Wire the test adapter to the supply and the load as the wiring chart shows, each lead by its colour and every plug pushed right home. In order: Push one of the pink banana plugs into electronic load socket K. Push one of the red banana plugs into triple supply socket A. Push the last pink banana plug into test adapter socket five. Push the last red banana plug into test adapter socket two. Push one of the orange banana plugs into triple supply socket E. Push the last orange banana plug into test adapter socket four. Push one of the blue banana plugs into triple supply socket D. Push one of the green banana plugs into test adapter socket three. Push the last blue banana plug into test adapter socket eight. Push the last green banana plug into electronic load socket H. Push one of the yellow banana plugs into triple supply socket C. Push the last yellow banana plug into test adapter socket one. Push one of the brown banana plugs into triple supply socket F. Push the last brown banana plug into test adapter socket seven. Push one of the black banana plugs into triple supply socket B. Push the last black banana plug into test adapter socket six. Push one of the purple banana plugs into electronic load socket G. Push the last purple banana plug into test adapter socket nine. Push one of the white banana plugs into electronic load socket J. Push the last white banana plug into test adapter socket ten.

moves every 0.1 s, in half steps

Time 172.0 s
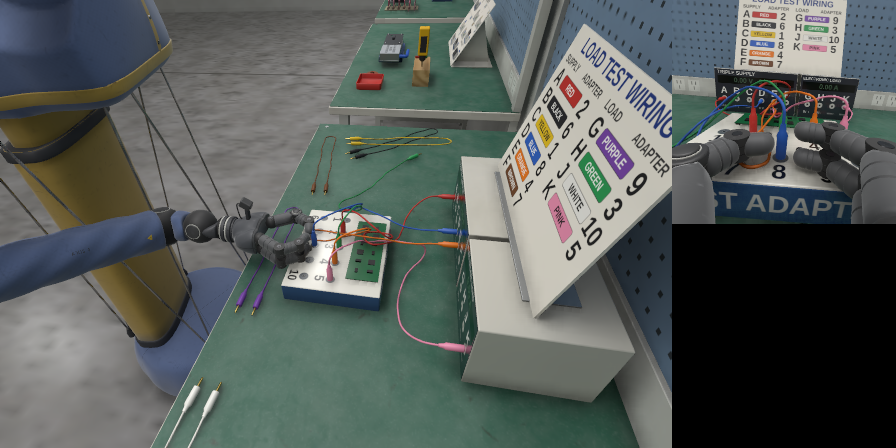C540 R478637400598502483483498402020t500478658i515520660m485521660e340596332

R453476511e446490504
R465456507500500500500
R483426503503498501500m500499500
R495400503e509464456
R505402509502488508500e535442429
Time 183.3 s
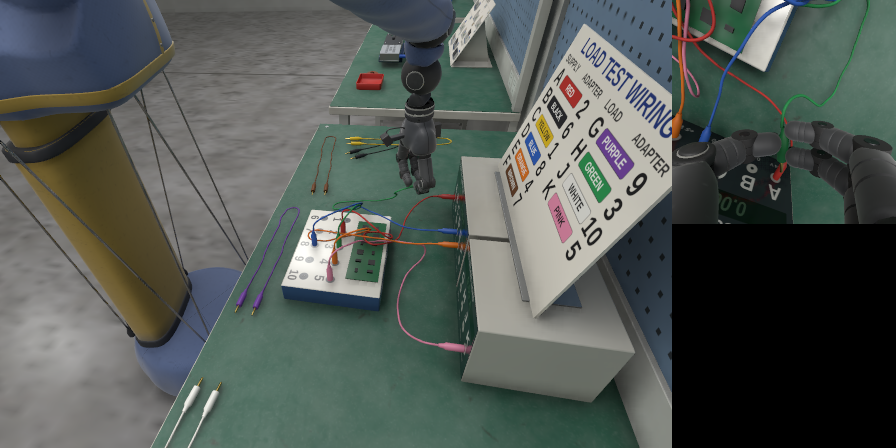C540 R539629430504600501481500598003t500485659i515510660m485513660e482495349

R481472377498520501500e442480413
R477480377498518501500e440488417
R478474376500518500500e434486416
R474480376499520503500e436492422
R480472375498520501500e432490427
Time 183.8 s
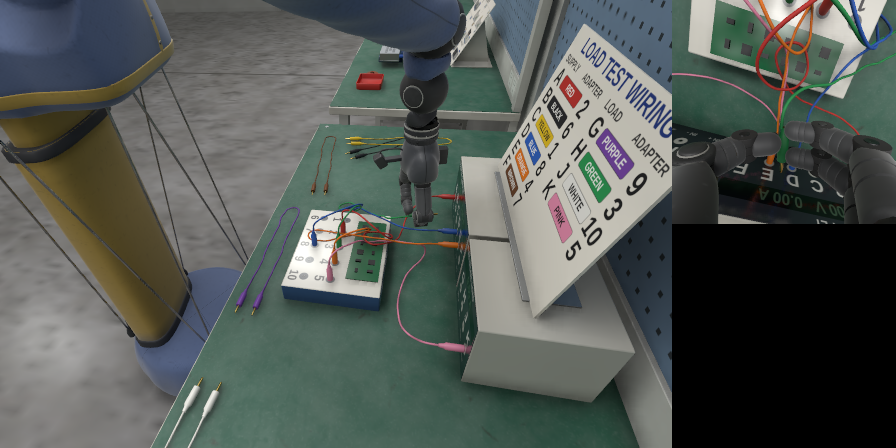C540 R534623395504600500499500600003t500485659i515510660m485513660e464490324

R479474378498518501500e431490429
R477480381500518500500t500512493m500489494e430490436
R479488389500518500500
R484512405498516501500
R488546435498510501500
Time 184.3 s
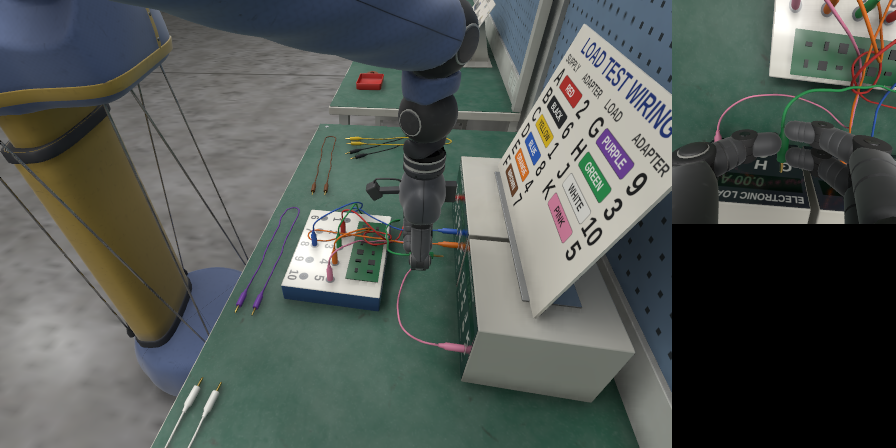C540 R529621364503600500516500599003t500486659i515510660m485513660e446488308

R495568464498506501500
R498580485e513540511
R497576499e514536513
R498558504e514532513
R497536502
